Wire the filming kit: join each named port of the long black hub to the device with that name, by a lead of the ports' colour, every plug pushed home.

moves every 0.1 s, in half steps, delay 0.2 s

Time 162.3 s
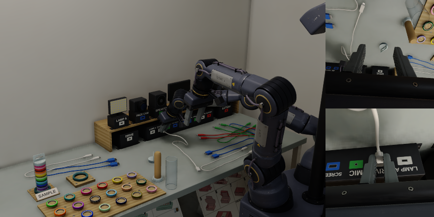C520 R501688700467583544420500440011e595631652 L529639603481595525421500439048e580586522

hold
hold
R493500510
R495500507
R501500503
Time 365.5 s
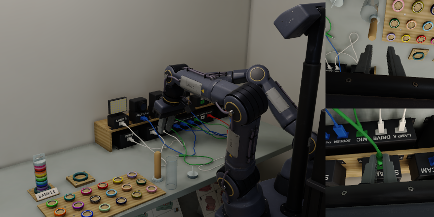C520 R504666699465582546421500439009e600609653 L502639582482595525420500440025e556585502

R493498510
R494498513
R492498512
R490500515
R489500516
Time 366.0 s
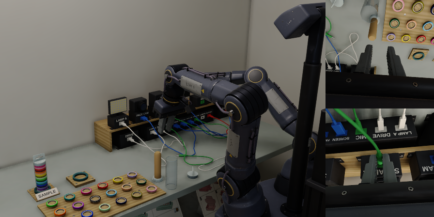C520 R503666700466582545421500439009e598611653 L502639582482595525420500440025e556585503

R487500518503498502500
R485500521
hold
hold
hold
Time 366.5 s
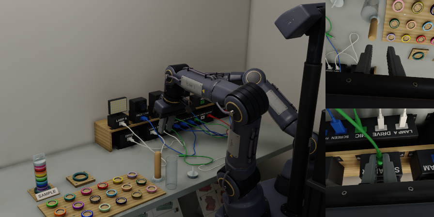C520 R502666702467583544421501439009e596613653 L502639582482595525420500440025e556585503

R489500516
R487500518
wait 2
R491500513
R497500508
R501500503
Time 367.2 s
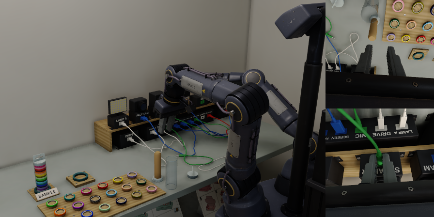C520 R502666702467584544421501439009e596613653 L502639582482595525420500440025e556585503

R503500499
R502498497
hold
hold
R502498497500500500513
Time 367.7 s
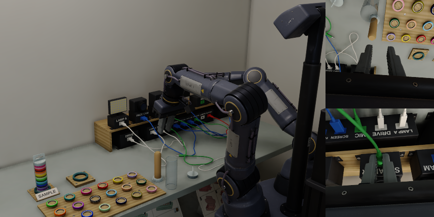C520 R502666702465582545421500439009e597611653 L502639583482595525420500440025e556585503

hold
hold
R503498499
R507492497
R512484489
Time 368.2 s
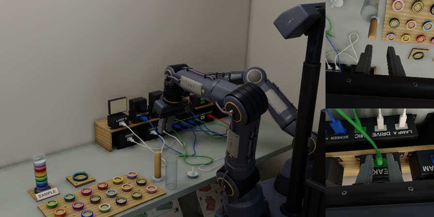C520 R502666701465582545421501439022e598611653 L502639582482595525420500440025e556586502

R524472475499502502500
R540466460499506502500
R560466452500516500505
R577482449500526500500
R592502452500538500500e546450469
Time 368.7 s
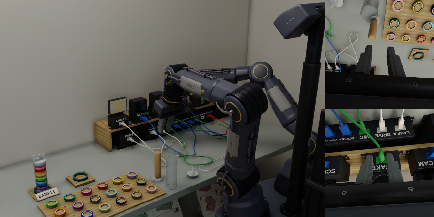C520 R510660694467582547418500443022e605602649 L502639582482595525420500440025e556586502

R604520455498548499500
R606530459498552499500
R609536459498556499500
R610538457498556499500
R607538457498556499500
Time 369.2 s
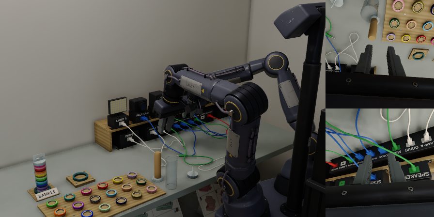C520 R535665682489582556402499481027e616591640 L502639582482595525420500440025e556585503

R610536457498556499500
R607534457498554499500
R608536456498556499500
R608538456500556500500e516492494
R608538456500556500500
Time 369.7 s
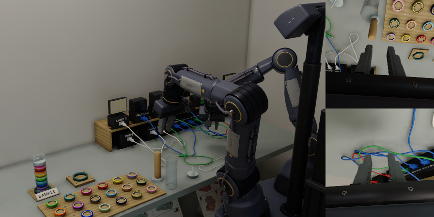C520 R563675671516583554405499530027e621586635 L502639582482595525420500440025e556585503

R607536455498554499500
R604534455498552499500
R591530461499546502500
R570524468499538502500
R549516478498526499500
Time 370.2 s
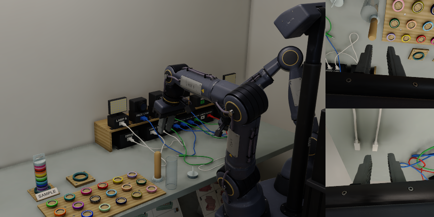C520 R590684660539583541429499570027e626584633 L502639582482595525420500440025e556585503

R531510487498516499500
hold
R504500498500502500500
hold
hold
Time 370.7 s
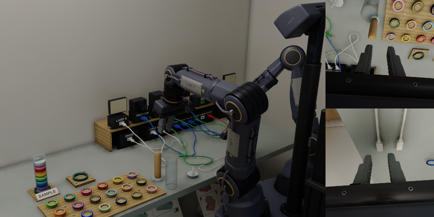C520 R597687657544583535439500579027e627584633 L502639582482595525420500440025e556585503

hold
hold
R500500500
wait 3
R508508503
R514518507501500498500
R521530512
R520538514501500498500
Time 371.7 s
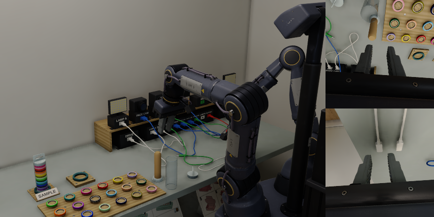C520 R598689658545582535439500579027e626584634 L502639582482595525420500440025e556585503

R515536510
R509528504
R504516501
R503506499
hold
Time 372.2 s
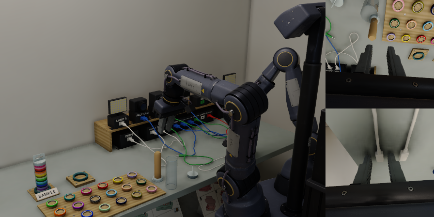C520 R601697660545582535439500579027e622587637 L502639583482595525420500440025e556585503

R500500500500500500473
hold
hold
hold
hold
hold
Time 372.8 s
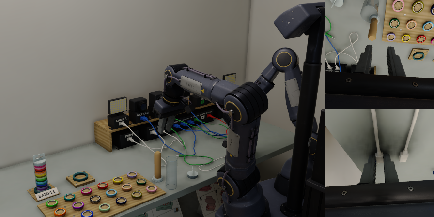C520 R601697660545582535439500579012e622587637 L502639582482595525420500440025e556585503

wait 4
R503486499
R501468503500498500500
R494444515500488500500
R486430531500476500500
R474420555500460500500
R466422574500450500500
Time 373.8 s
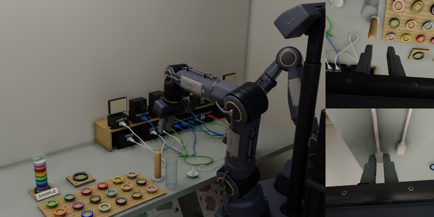C520 R600689663543582538434500575012e630584634 L502639583482595525420500440025e556585503

R460430589502442501500
R457442597502438501500
R457462604502438501500
R457478609502438501500
R454492612503438499500
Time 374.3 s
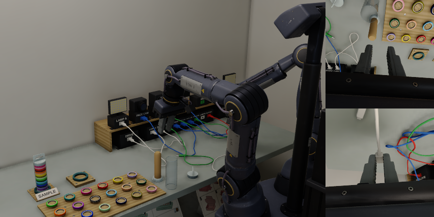C520 R590671684521582553407500536012e642582633 L502639582482595525420500440025e556585503

R450498611501438498500
R448504607500440500500
R444506602501442503500e495532557
R442510601501442503500e494542571
R439516599502442501500
